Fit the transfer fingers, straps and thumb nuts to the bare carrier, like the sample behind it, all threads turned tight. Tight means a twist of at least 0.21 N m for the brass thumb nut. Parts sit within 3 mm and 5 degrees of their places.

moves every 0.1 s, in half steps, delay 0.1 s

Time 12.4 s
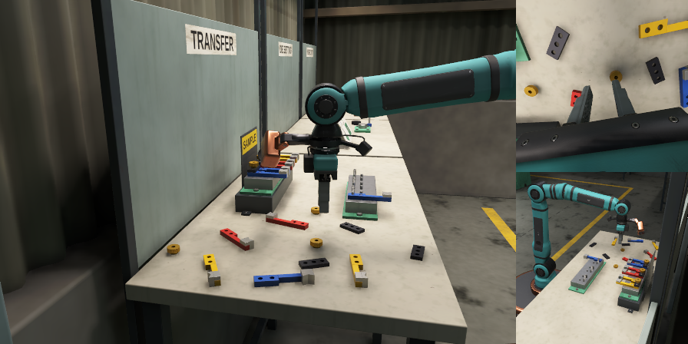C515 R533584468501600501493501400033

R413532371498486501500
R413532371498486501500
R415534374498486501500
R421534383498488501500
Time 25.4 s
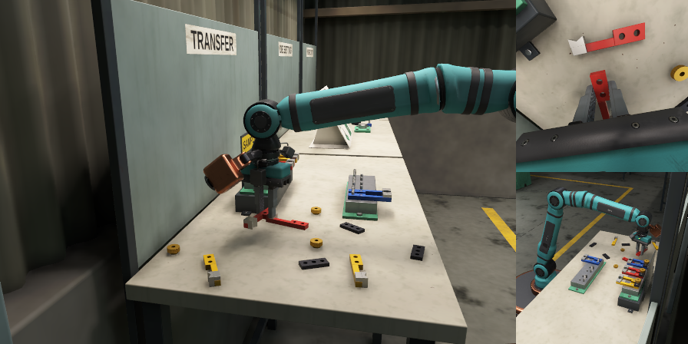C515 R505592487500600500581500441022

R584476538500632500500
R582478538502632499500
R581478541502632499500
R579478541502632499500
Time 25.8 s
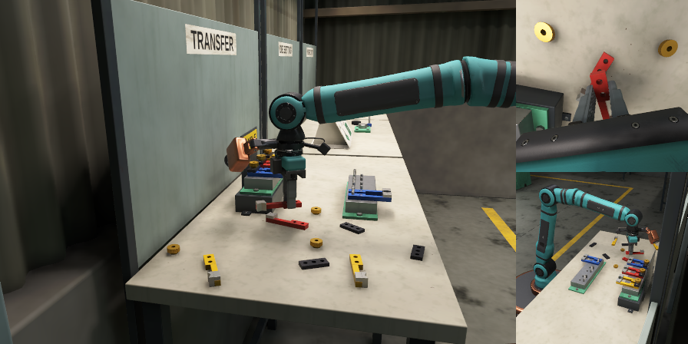C515 R519589494500600499512499401022

R578478544502632499500
R578478546502632499500
R577480548502632499500
R576480551502632499500
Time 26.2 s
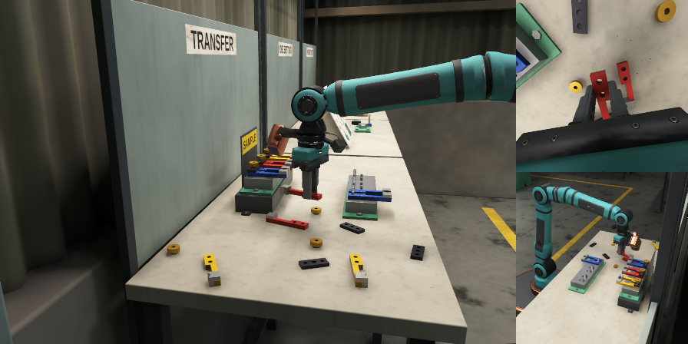C515 R533586502500600499436499424022

R574482552502632499500
R572482554502632499500
R571482557501632497500
R569482557501632497500
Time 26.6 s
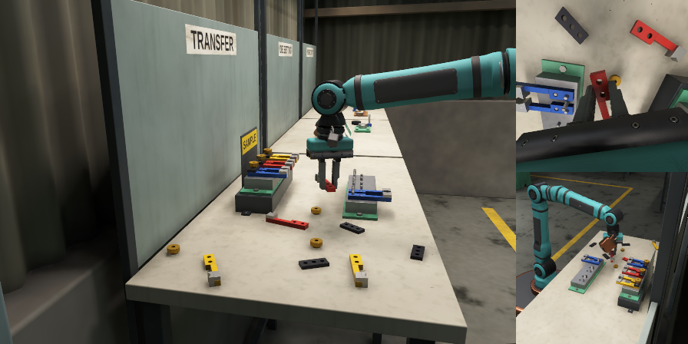C515 R546583511499600499400499495022

R568484560501632497500
R567484562502632499500
R567486564502632499500
R565490565500632500500
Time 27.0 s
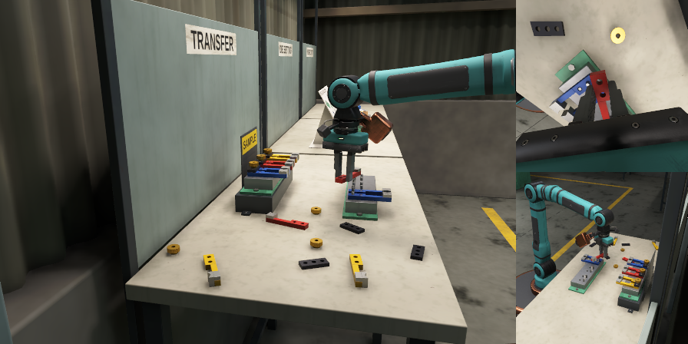C515 R558581522499600500428500570022

R564492565499630498500
R559498563499620498500
R550504555499604498500
R533514537501572497500
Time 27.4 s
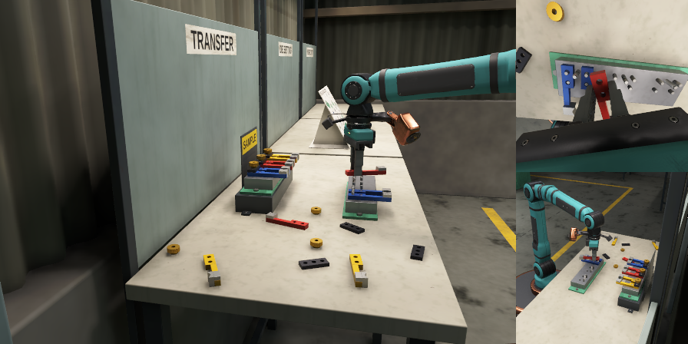C515 R568581534500600500498500600022

R520520521502540499500
R508516506502516499500
R504508501
hold
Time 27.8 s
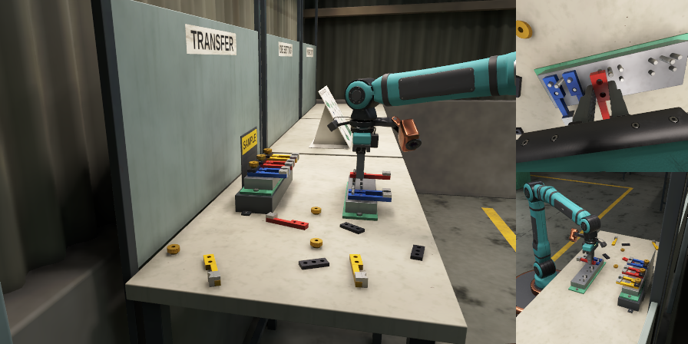C515 R571584538500600500523500597022

hold
hold
R501506497
R501518497
R501522497
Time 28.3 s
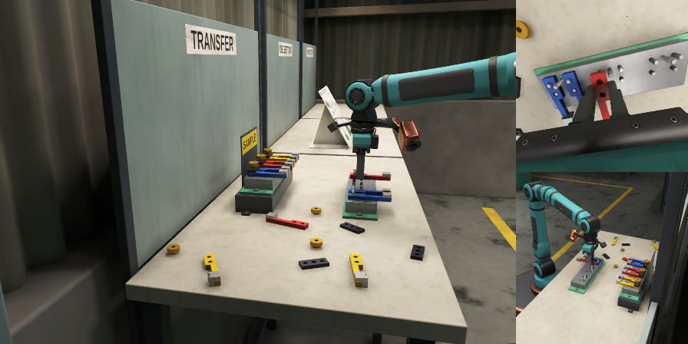C515 R571585538500600500523500597022

R502518499
R502516499
R502518499
R502520499
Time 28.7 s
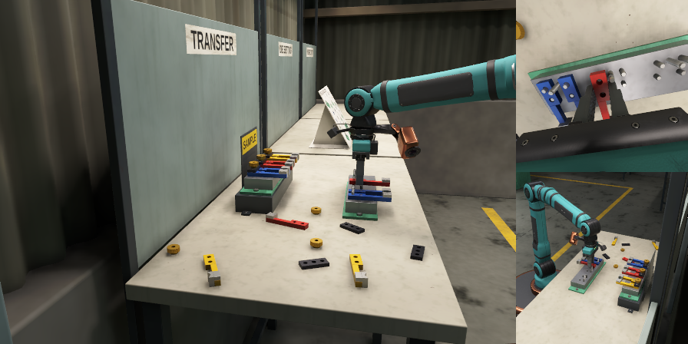C515 R571590538500600500523500597022

R501518497
R503510497
hold
hold
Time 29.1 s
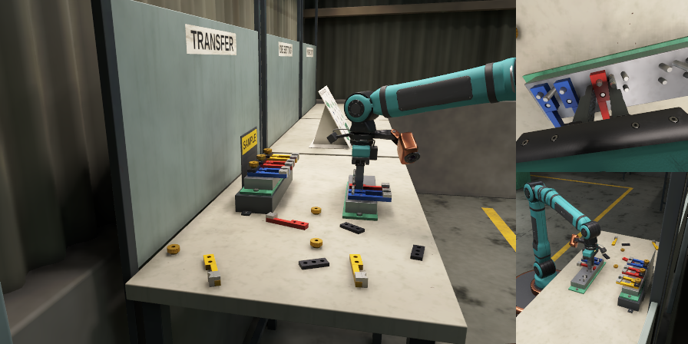C515 R571593538500600500523500597022

R502498499
hold
R502500499500500500511
hold
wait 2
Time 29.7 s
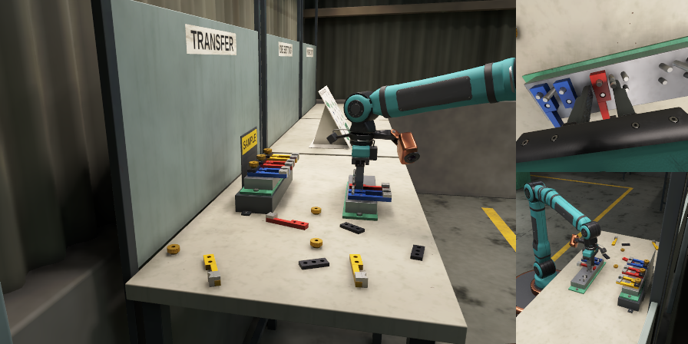C515 R571593538500600500523500597033

R501494497
R501482497
R501464497
R501430497500498500500
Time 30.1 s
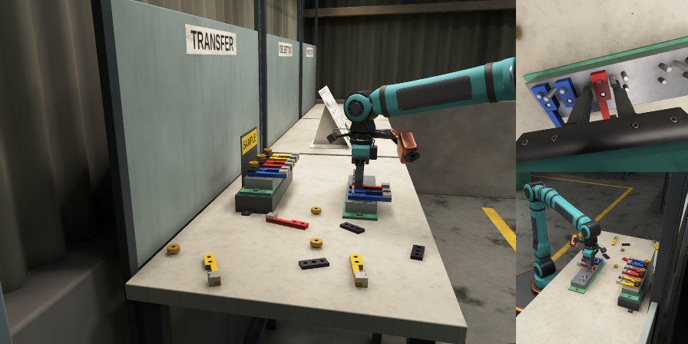C515 R571592538500600500523500597033

R496404493500488500500
R474402473500454500500
R450422451500416500500
R430456435500384500500
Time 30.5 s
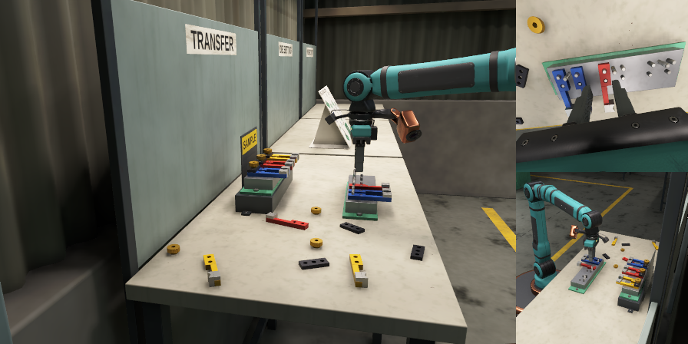C515 R569577535500600500508500600033

R424482428500372500500
R421504425500368500500
R421516425498368501500
R421526425498368501500
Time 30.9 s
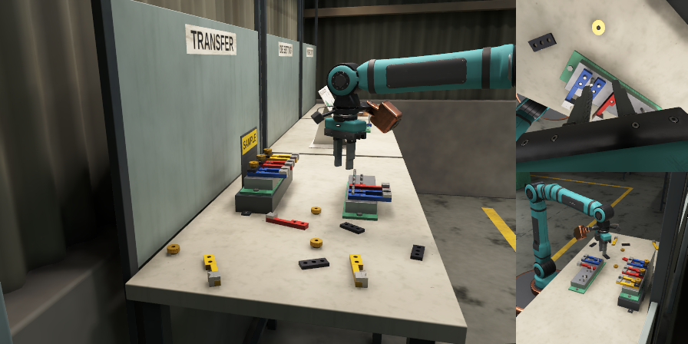C515 R555574523501600500436500577033

R423530426499368503500
R423536426501368502500
R423540426501368502500
R421546427499368503500
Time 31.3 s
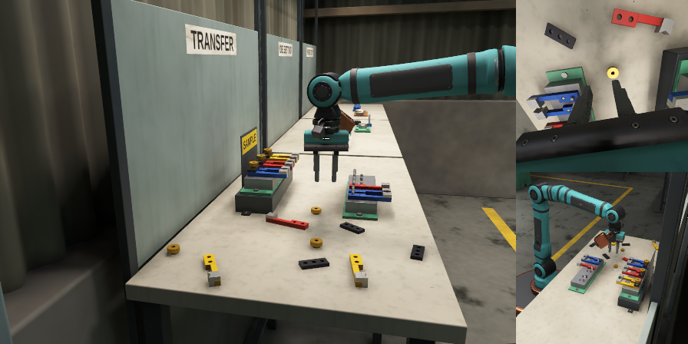C515 R541580510501600500400501505033

R424552428498372501500
R429554433498380501500
R438556440499394503500
R456548456499424503500
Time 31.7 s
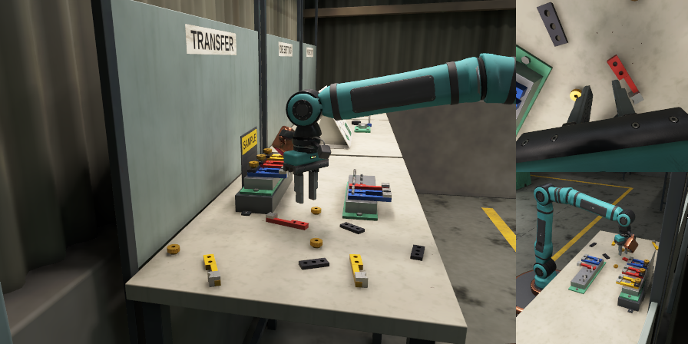C515 R527590498501600500425501434033

R472538473499454503500
R487522487501478502500
hold
hold
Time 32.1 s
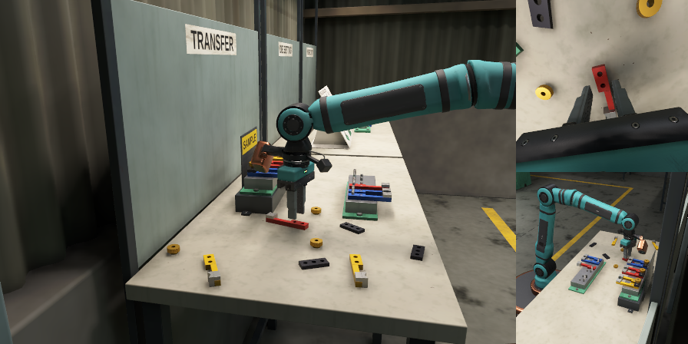C515 R522596493500600500448501415033

hold
R502516499500502500503
R502532499500500500500
R502538499
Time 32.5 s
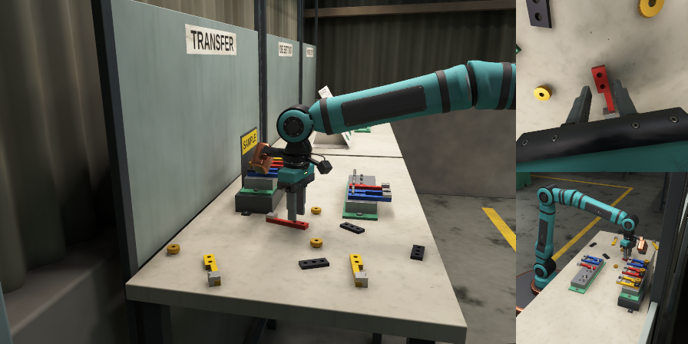C515 R522598493500600500447501415036

R502526499
R504512499
hold
hold
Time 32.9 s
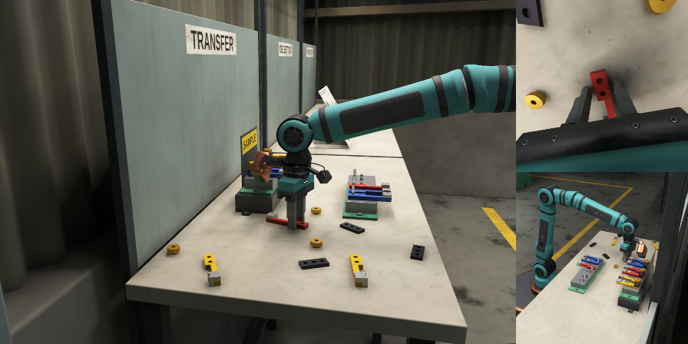C515 R522603493500600500448501415036

hold
R501498497500500500464
hold
hold
hold
